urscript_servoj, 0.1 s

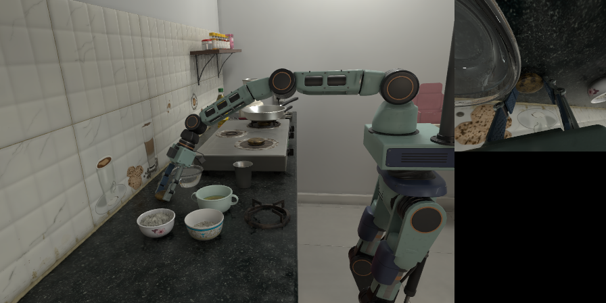R joints 7 82 20 38 12 40 -61, 826 107 25, 40 41 -82, -71 71 1, 62. Torso joints 444. Base. Camera 346 1113 501, 21 -93 -29, -98 -20 -6
servoj([0.1245, 1.4305, 0.3508, 0.6612, 0.2130, 0.6900, -1.0597])
rq_move(140)
set_torso([0.444])
set_base([0.000, 0.000, 0.0000])

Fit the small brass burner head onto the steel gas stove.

servoj([0.1298, 1.3929, 0.3502, 0.6973, 0.2129, 0.6887, -1.0523])
rq_move(150)
